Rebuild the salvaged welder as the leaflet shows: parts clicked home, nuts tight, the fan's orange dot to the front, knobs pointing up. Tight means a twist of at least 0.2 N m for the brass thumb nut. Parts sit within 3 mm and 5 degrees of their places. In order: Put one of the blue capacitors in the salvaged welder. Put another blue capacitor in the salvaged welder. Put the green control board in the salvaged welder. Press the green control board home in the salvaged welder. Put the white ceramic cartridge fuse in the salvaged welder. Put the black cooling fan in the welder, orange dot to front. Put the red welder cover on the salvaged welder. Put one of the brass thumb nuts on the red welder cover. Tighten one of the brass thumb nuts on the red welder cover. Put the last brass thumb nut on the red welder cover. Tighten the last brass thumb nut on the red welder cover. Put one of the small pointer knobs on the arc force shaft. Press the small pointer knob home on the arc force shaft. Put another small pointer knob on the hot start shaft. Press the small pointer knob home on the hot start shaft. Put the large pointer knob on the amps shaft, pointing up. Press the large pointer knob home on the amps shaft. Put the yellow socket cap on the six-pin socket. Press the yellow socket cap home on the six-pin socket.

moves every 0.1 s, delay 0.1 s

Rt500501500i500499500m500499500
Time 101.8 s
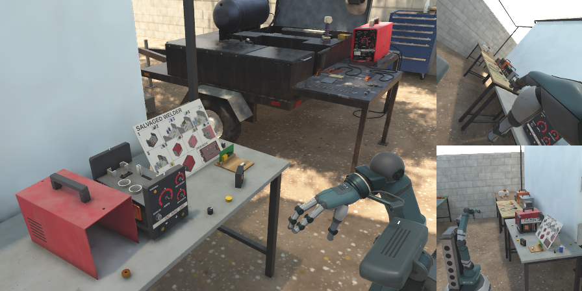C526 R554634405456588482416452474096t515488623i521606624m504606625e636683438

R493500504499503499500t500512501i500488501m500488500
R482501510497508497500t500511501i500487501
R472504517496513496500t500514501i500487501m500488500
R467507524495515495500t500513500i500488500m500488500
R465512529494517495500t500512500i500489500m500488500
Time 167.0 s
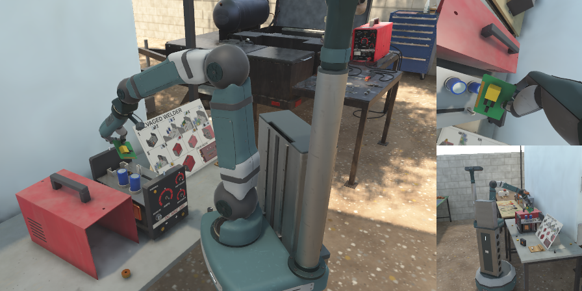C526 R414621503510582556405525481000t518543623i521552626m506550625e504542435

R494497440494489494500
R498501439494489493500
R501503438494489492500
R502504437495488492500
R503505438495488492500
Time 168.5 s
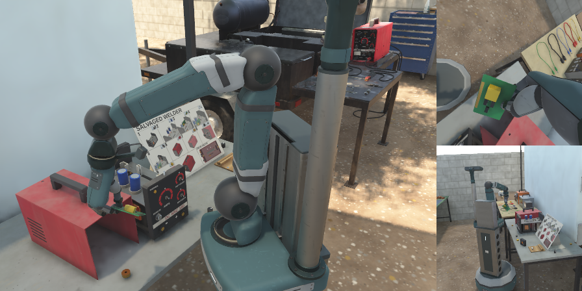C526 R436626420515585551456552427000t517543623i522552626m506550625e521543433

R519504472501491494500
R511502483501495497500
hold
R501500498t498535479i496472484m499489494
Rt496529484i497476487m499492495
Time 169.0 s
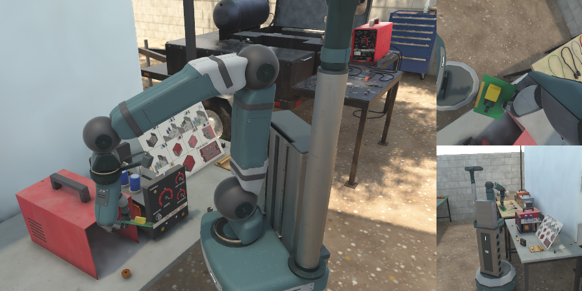C526 R442627410514583554468556423000t517543623i522552626m506550625e520543435

Rt496526486i497478489m500493496 B500500501
Rt497526487 B500500508
Rm501491496 B500500522
R500499499500500500500 B500500540
Ri497481490m500489494 B500500554
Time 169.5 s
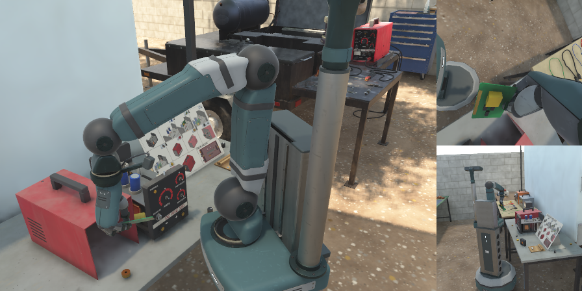C526 R443627407512583555471556422000t511544622i522550625m505553626e521543435

Rt504523488i497483491m500487493 B500500564
Rt510524487i498485492 B501500569
R500500500 B501500571
Rt510525487 B501500569
Rt510525486i498484491m503486492 B501500563
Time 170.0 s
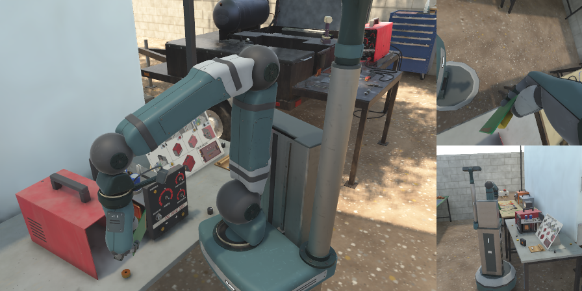C526 R453627388499583556491556417000t509548621i521545623m502553626e521543435

Rt510526485i498483490 B501500553
Rt511527485 B501500539
Ri498482490m498484491 B501500522
Rt510528484i497481489m497483491 B500500508
R499500501t510529482m497483490 B496500501
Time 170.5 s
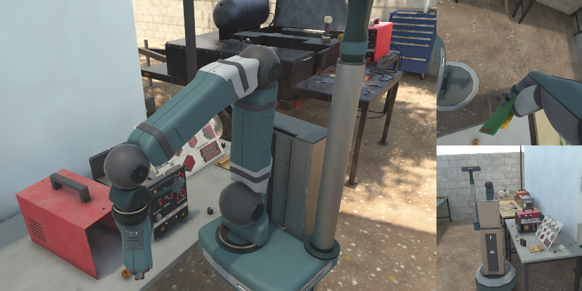C526 R461627378490583555503556417000t510548621i521545623m507554627e521543434

R500500501i497480488 B489500499
Rt510530482m498482490 B482500497
Rt511531481i497480487 B476500494
Rt511531480i497479487m499482489 B469500493
Rt512531480i497479487m501482489 B463500493
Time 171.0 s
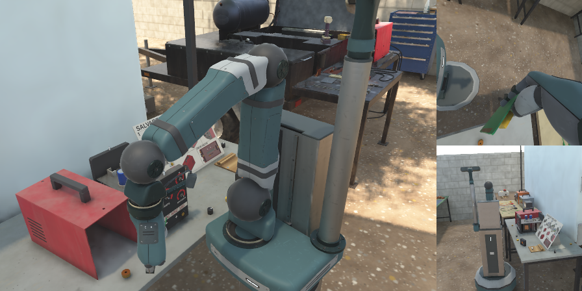C526 R466627382490583555504556417000t509549620i521544623m504554627e526543439

Rt512532479 B457501493
Ri497479486 B452501493
B447501494
B442501495
B438502496
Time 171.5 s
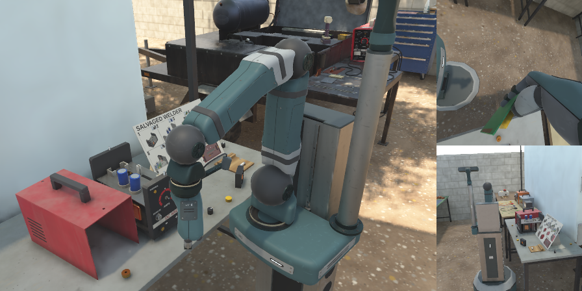C526 R486627400490583555504556417000t509549620i521544622m505554627e543543455

B434502497
B432502499
B429501501
B428501502
B426501502
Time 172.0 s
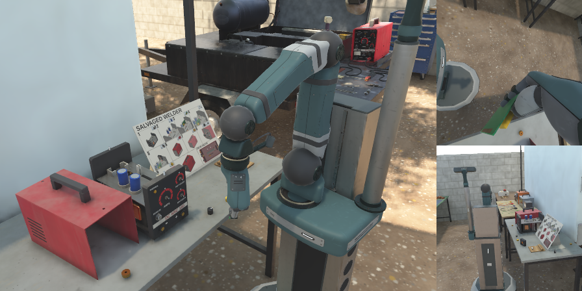C526 R512627425490583555503556417000t509549620i521544622m505554627e569543478

B425501501
B425501502
B425501502
B426501503
B428501503
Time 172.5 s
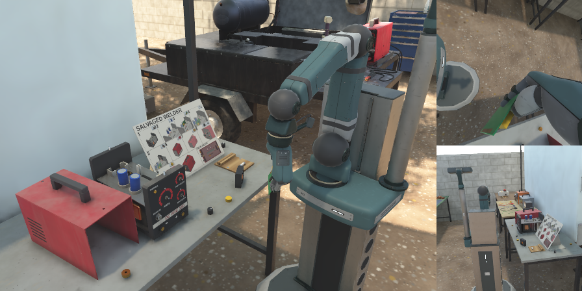C526 R541627452490583555503556417000t509549620i521544622m505554627e599543505

B431500503
B435500503
B438500502
B441500501
B445500501
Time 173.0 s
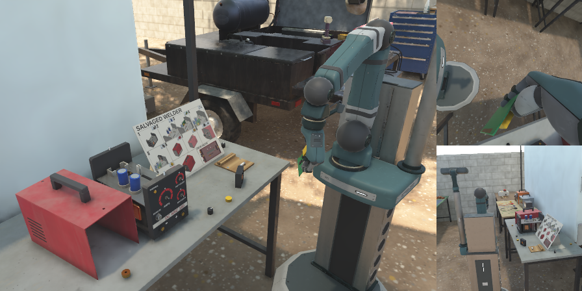C526 R568627475490583555503556417000t509549620i521544622m505554627e626543529

B450500500
B456500500
B462500500
B468500501
B474500501
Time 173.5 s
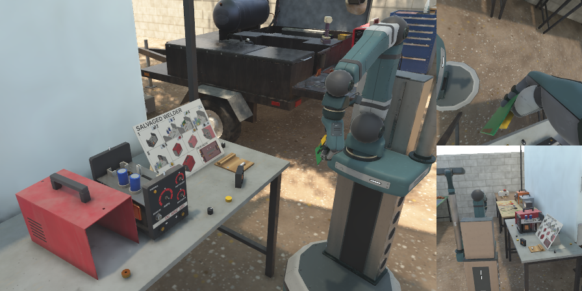C526 R585627490490583555504556417000t509549620i521544622m505554627e644543546

B480500500
B487500500
B494500499
B499500497
B500500493
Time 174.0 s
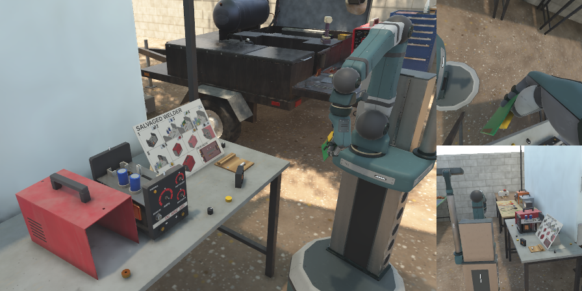C526 R592627496490583555504556417000t509549620i521544622m505554627e651543553

B500500487
B500500480
B500500474
R499500500 B500500469
B500500464
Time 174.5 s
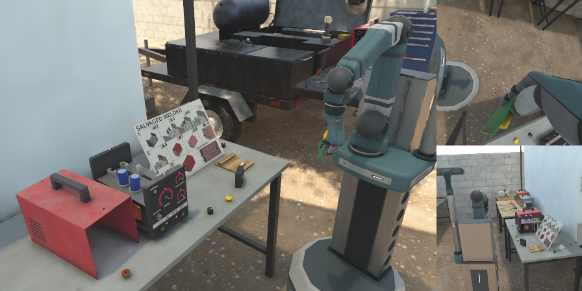C526 R588627500493583556498556417000t509549620i521544622m505554627e651543553

B500500458
B500500453
B500501449
B500501444
B500501439
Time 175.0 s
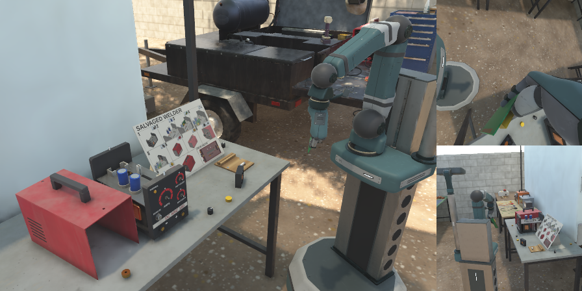C526 R580627512503583556485556418000t509549620i521544622m505554627e651543553

B500501435
R500500501 B500501432
B500501428
B500501424
B500501421
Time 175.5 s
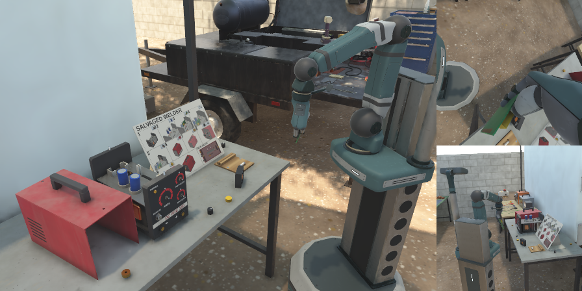C526 R572627532517583553465556425000t509549620i521544622m505554627e651543554

B501501419
B501501417
B500501415
B500501414
R500499501 B501501413
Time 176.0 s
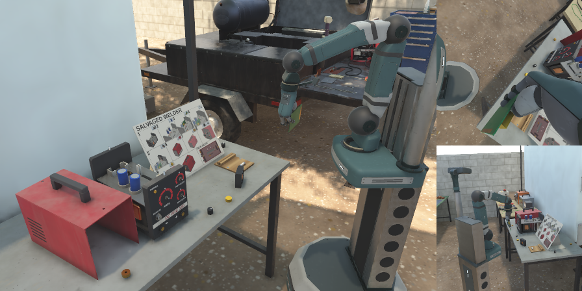C526 R569627558532583546444556439000t509549620i521543622m505554627e651543555

B501501412
B500501411
B500501412
B501501413
B501501415
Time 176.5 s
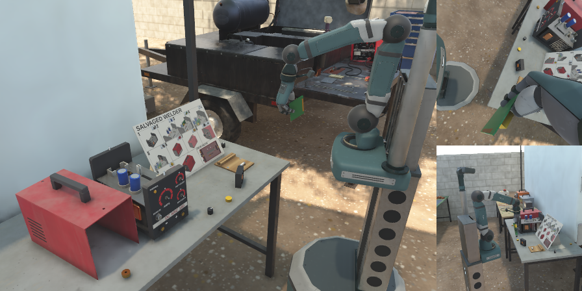C526 R575627585545583533427556460000t509549620i521543622m505554627e652543556

B501501416
B501501418
B501501420
B501501422
B501501426
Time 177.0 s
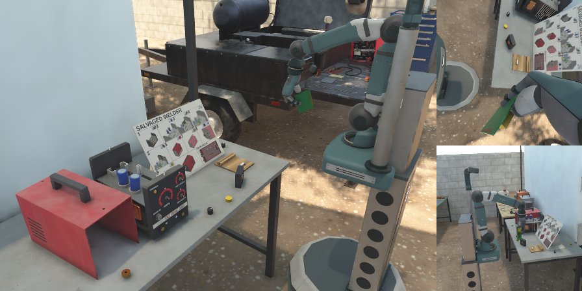C526 R588627608553583518418556484000t509549620i521543622m505554627e652543556

B501501430
R500500500 B501501434
B501501437
B501501441
B501501446
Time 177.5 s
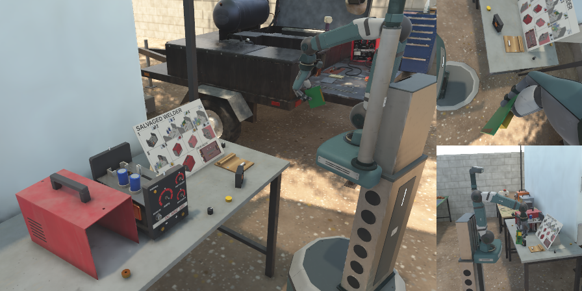C526 R602627621556583506417556503000t509549620i521543622m505554627e653543557

B500501452
B500501457
R500500499 B501501462
B501501468
B501501472
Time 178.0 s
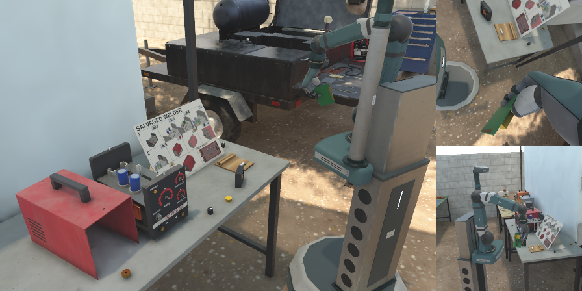C526 R615627629556583495419556518000t509549620i521543622m505554627e654543557

R500499500 B500502479
B500502485
R499500500 B500502491
hold
R500500500
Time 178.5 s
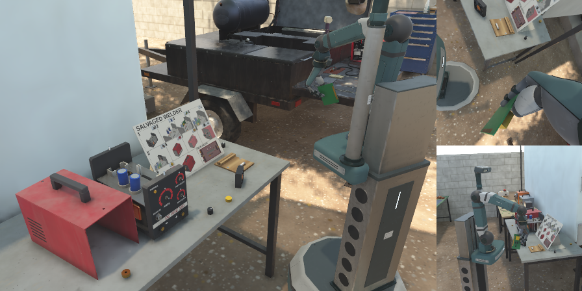C526 R620627632555583492420556523000t509549620i521543622m505554627e654543557

hold
hold
R488500497503494501500 B500500500
R474499494506488503500
R463499491508484505500
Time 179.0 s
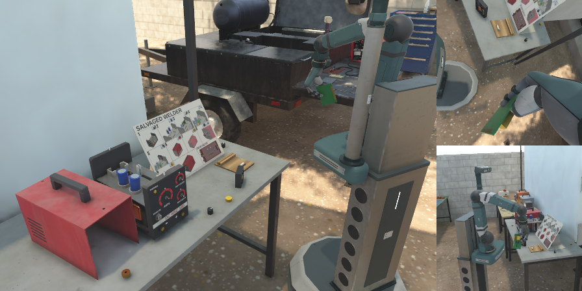C526 R616627631555584497418554520000t509549620i521543622m505554627e654543557

R457500489509482506500
R453500488510481507500
R451500487510481508500
R449500487510481509500
R448500487510482510500
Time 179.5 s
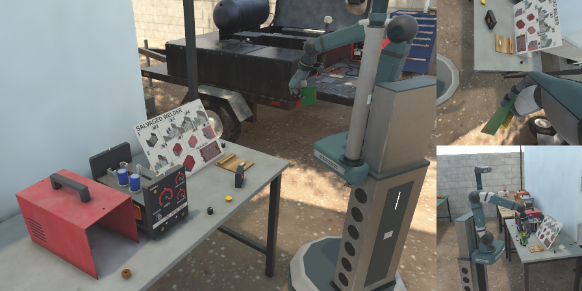C526 R596627628543587525410544502000t509549620i521543622m505554627e659543557

R446500486510483510500
R445500485509484511500
R445500486509485511500
R445500486509485512500
R447501484508486512500
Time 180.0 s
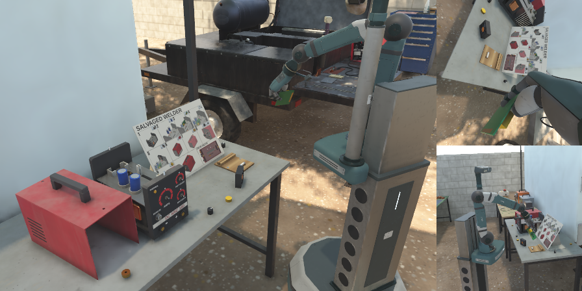C526 R568627623516586549406529480000t509549620i521543622m505554627e657543563

R451501482507487511500
R453501478506488510500
R455501473505488510500
R456501468505487509500
R457502463504487508500
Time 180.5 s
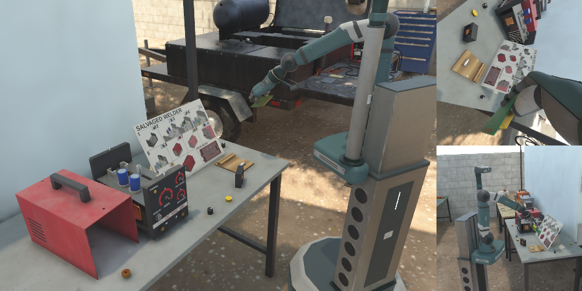C526 R539627613486579560410515459000t509549620i521543622m505554627e648542568

R457502459504487508500
R457502456503487508500
R457502455503487508500
R457502455503487508500i497480487
R457503455502488509500
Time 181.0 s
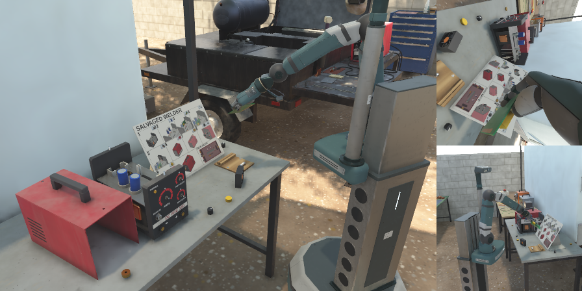C526 R516628592462571559420506440000t509550620i521543622m505554627e636543570

R457503454502489509500
R457502455502490508500
R457502455502490508500
R457502455501491509500
R457503454501491509500
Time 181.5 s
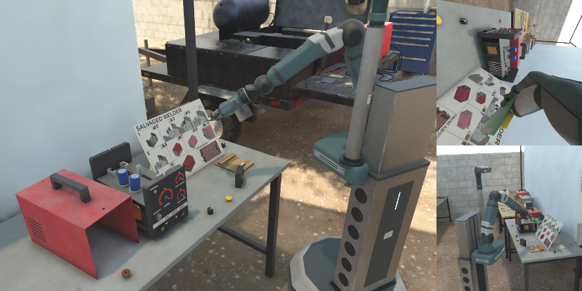C526 R493629570442562553432498427000t509550620i521543622m505554627e619547568

R457503455501492509500
R457503455501492509500
R457502456501493508500
R457502456501493508500
R457503456501493509500
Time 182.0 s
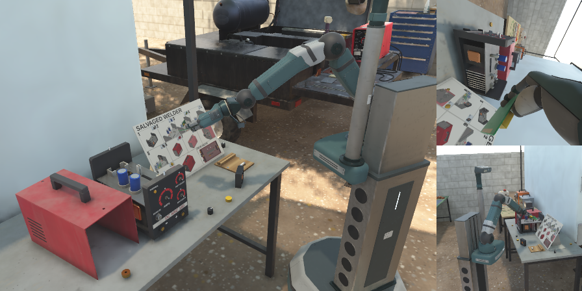C526 R472630549428553545443491419000t509550620i521543622m505554627e600557561

R457503456501494509500
R457502456500494509500
R458503456500495509500
R462504461500495508500
R467505465500496507500
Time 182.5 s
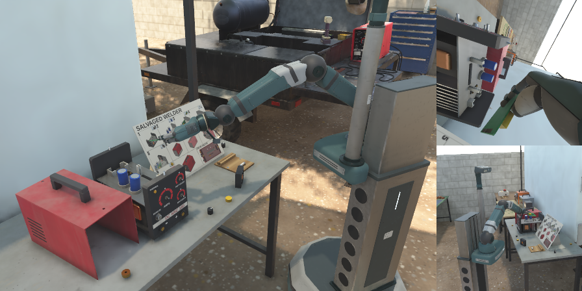C526 R447631525416540537454484413000t509550620i521543622m505554627e583574552

R474506472500497506500
R481508479500498505500
R488510487
R494511493500499502500
R498507496
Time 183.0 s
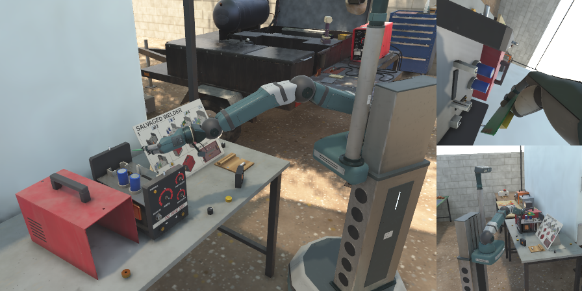C526 R435635514412533533459481411000t509550620i521543622m505554627e574592547

hold
R501500500
hold
R500498500
R501486499500500498500
R502472497501499497500
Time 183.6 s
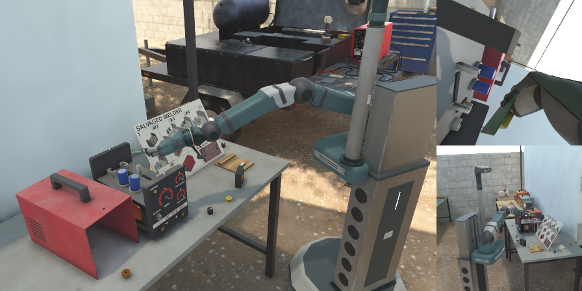C526 R435636513411532533460480411000t509550620i521543622m505554627e573593546

R503458496502499496500
R503453495502499495500
R503450495502499495500
R504450495503499495500
R504453495503499496500
